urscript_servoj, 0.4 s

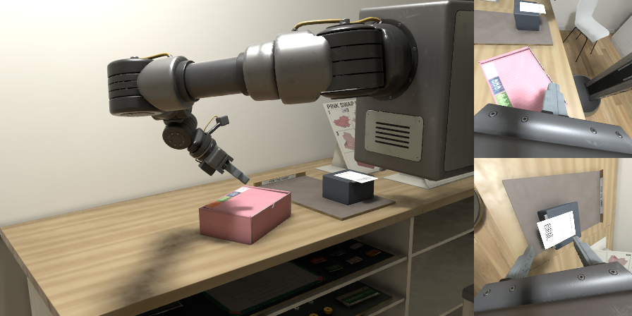R joints 104 43 -124 133 -61 -39 -98, 481 -281 156, 51 2 -86, 86 3 51, 76. L joints 82 42 -97 89 -49 35 39, 516 159 160, -21 -72 -66, -96 28 0, 0. Torso joints 795. Base. Camera -491 820 492, 82 -52 -23, -54 -84 -3
servoj([1.8085, 0.7473, -2.1661, 2.3286, -1.0577, -0.6815, -1.7180]) # right
rq_move(78) # right
servoj([1.4358, 0.7303, -1.6992, 1.5528, -0.8569, 0.6192, 0.6789]) # left
rq_move(255) # left
set_torso([0.795])
set_base([0.000, 0.000, 0.0000])

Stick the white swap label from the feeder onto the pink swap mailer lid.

servoj([1.8088, 0.7460, -2.1669, 2.3346, -1.0612, -0.6861, -1.7099]) # right
servoj([1.4363, 0.7384, -1.6952, 1.5686, -0.8561, 0.6118, 0.6853]) # left
set_base([0.000, 0.000, 0.0042])
